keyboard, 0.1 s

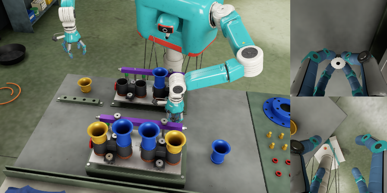R -374 774 1163, 0 100 -1, 21 1 98, 80, tips 0 -47 123, 47 0 123, 0 47 123, -47 0 123. L 133 884 780, 0 100 1, -70 0 72, 19, tips 0 15 122, 16 0 123, 0 -17 122, -16 0 123. Base. Camera 916, 0 69 72, 100 0 0

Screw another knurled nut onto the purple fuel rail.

L> a17 r11 w3 x15 ring 0 0 1
